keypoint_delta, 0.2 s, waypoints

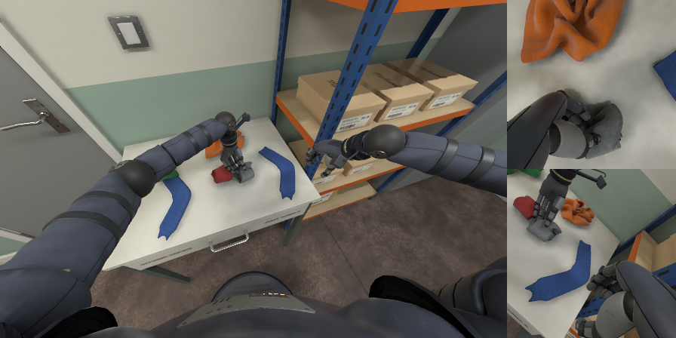R 213 445 353, 0 100 0, -50 0 87, 44, tips 15 17 124, 21 76 125, 4 76 125, -13 77 122, -27 79 109. L -45 564 447, 51 74 -43, 57 -67 -48, 2, tips 15 -42 124, 20 -60 125, 4 -59 125, -12 -55 122, -28 -57 110. Base. Head -5 52. Camera 1408, 0 79 62, 100 0 0

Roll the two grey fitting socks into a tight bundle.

R500500500502500496498500504t500500500i500500500m500501499r500501500l500500500 L502491500515483485481521514t500521501i501487500m500486500r500484500l499485500 B500500500 E500500
